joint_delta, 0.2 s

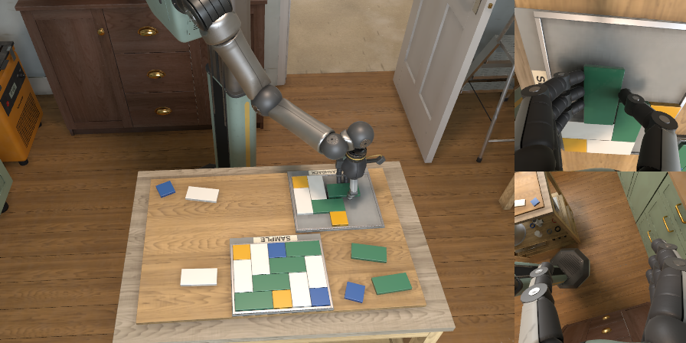R joints 78 121 -41 136 -70 47 172, 315 -375 1332, 40 45 -80, 74 -67 -1, 126, tips 0 -75 145, 23 74 147, 0 74 147, -23 74 147. L joints -21 14 100 81 65 -110 78, -172 643 886, -1 -2 -100, 48 88 -2, 45, tips 0 34 145, 23 -29 146, 0 -29 146, -23 -29 147. Torso joints 878. Base. Camera 597 1315 2063, -36 -56 -75, -84 54 0

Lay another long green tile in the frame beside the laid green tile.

L504499496501502503502485t500489498i500507499m500506499r500506499 B500500500
